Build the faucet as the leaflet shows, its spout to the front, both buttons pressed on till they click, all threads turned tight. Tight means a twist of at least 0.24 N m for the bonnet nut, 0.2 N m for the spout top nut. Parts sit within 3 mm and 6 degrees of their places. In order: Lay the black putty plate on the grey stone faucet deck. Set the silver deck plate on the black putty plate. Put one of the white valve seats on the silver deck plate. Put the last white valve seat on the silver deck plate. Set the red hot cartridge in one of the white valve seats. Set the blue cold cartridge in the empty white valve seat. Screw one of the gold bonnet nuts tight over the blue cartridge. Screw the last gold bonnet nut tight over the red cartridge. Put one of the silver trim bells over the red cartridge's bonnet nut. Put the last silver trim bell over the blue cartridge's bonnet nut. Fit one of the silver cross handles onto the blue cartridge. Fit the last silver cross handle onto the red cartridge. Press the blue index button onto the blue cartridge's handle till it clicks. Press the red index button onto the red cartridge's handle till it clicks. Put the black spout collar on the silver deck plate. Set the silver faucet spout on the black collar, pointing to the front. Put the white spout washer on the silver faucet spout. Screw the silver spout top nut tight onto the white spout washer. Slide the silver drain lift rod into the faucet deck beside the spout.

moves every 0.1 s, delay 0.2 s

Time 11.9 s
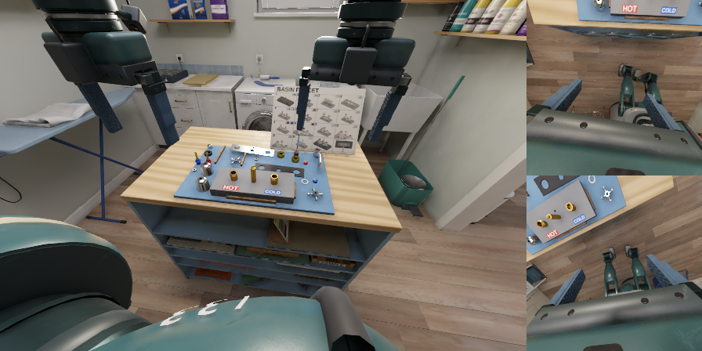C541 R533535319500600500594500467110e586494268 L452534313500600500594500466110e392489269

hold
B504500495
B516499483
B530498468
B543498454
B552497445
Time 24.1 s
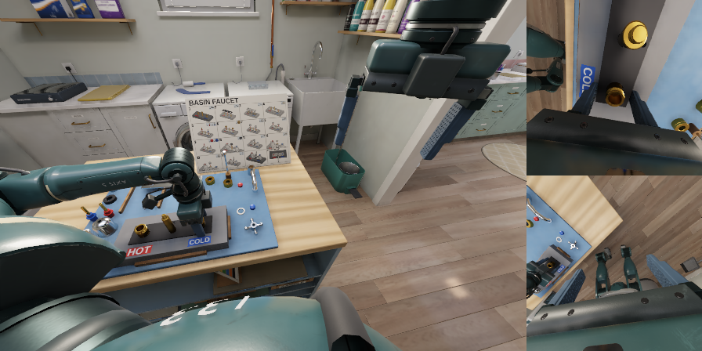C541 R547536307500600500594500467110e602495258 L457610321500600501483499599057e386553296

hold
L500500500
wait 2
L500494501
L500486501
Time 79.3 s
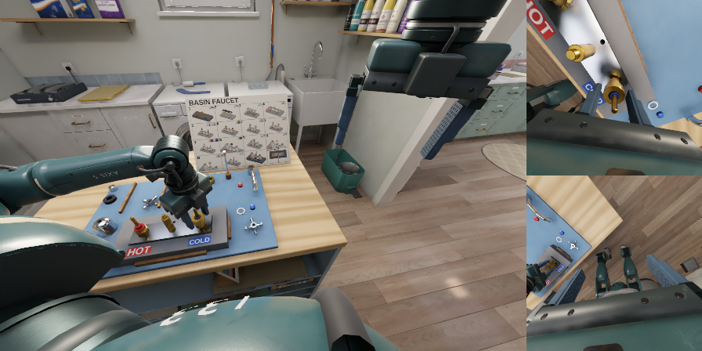C541 R547535307500600500594500467110e602495258 L456603321501600500544500590044e385551295

L500500500500448500500
L500500500500447500500
L500500500500447501500e501498502
L500500500500447501500
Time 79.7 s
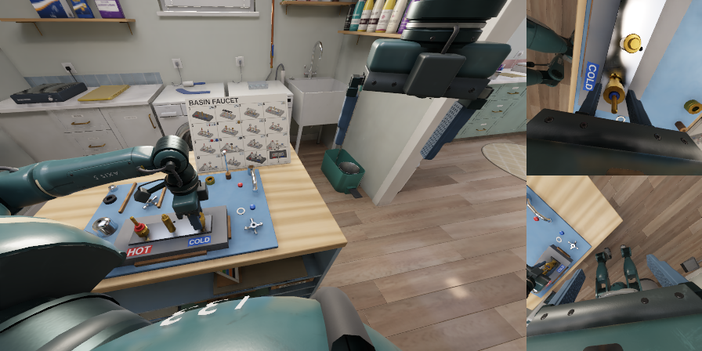C541 R547535307500600500594500467110e602495258 L456604321501600500467501594044e385552295

L500500500500448500500
L500500500500448500500
L500500500500448500500
L500500500500448500500
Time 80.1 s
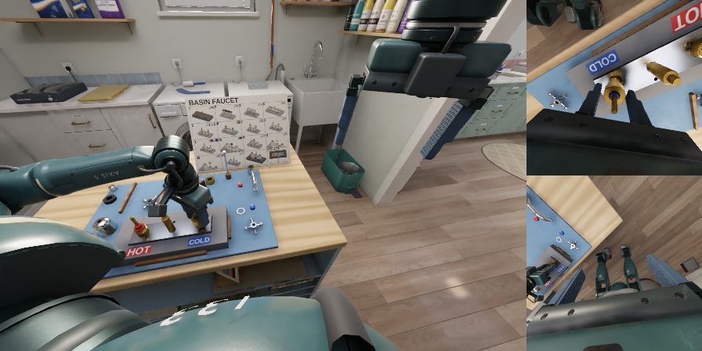C541 R547535307500600500594500467110e602495258 L456603321500600500409501541044e385552295

L499500500500447500500
L500500500500447501500
L500500500500448501500
L500500500501449500500
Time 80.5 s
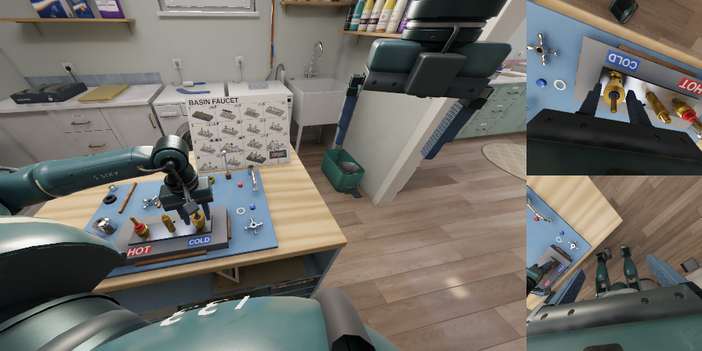C541 R547535307500600500594500467110e602495258 L456603321501600500407500464044e385552295

L500500500501458500500
L500500500500469500486
L500500500500482500500
hold
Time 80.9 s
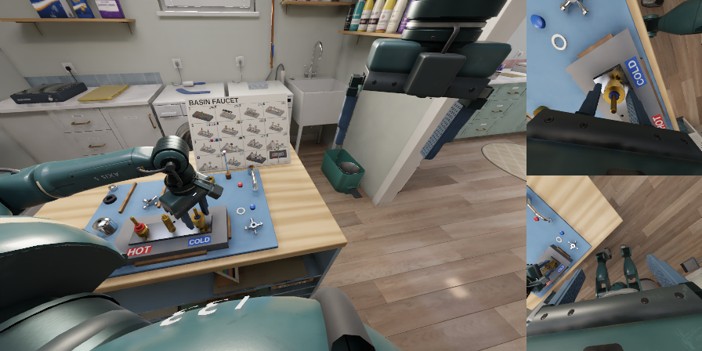C541 R547535307500600500594500467110e602495258 L456603321500600500451500413044e385553295

hold
L500500500500502500500
L500500500500513500494
L500500500500525500500
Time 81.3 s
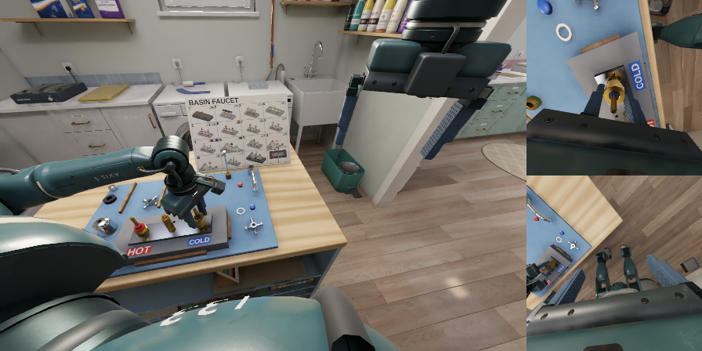C541 R547535307500600500594500467110e602495258 L456603321500600500460500408035e385553295

L500500500500538500500
L500500500500548500500
L500500500499552500500e500497501
L500500500499553500500
